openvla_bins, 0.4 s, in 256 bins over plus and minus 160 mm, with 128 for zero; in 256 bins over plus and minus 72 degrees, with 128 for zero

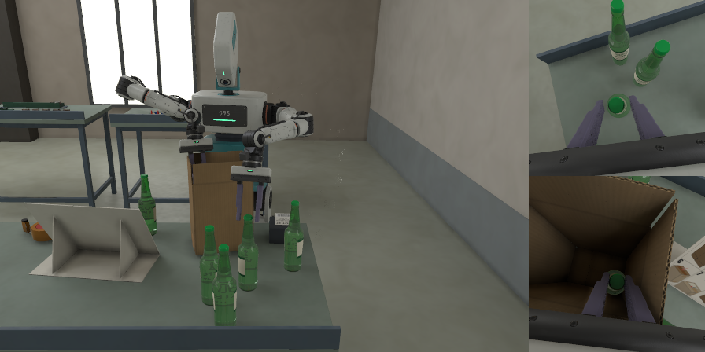R -256 19 1638, 11 99 -4, -95 10 -31, 29. L -54 136 1349, -8 100 -5, -99 -7 14, 50. Base. Camera 1592, 1 -94 -34

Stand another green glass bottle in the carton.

128 128 128 128 128 128 88 127 128 128 128 128 128 0 128 128 128
